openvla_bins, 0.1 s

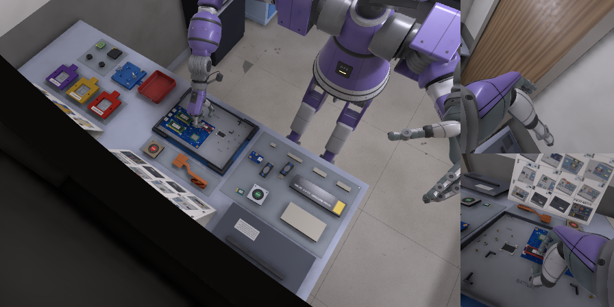R -91 -127 1253, 35 54 77, -58 77 -28, 17, tips 17 24 107, 17 69 108, 6 43 73, -10 40 65. L 318 18 553, -91 41 10, -34 -86 38, 96, tips 15 12 123, 21 -106 124, 4 -106 125, -13 -107 122. Base. Camera 1089, -3 -44 -90

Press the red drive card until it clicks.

128 128 130 128 128 128 45 128 128 128 128 128 128 128 128 129 128 128 128 128 128 128 128 128 128 255 128 128 128 128 128 128 128 128 128 128 128 128 128 128 128
